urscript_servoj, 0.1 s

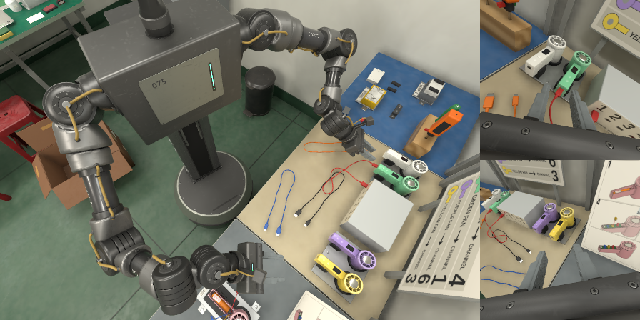R joints 50 18 -33 94 -70 -30 -113, 631 -32 221, 45 67 -59, 83 -55 1, 43. L joints 22 68 -65 115 39 -69 -103, 510 525 109, 71 49 -50, 62 -77 14, 33. Torso joints 785. Base. Camera 593 -111 894, -39 22 -89, 54 84 -2
servoj([0.8731, 0.3180, -0.5816, 1.6478, -1.2155, -0.5238, -1.9780]) # right
rq_move(155) # right
servoj([0.3795, 1.1821, -1.1281, 2.0107, 0.6765, -1.2113, -1.7895]) # left
rq_move(179) # left
set_torso([0.785])
set_base([0.000, 0.000, 0.0000])

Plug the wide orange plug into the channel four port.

servoj([0.2997, 1.2080, -1.1464, 1.9928, 0.7862, -1.3669, -1.7787]) # left
set_base([0.000, 0.000, 0.0003])
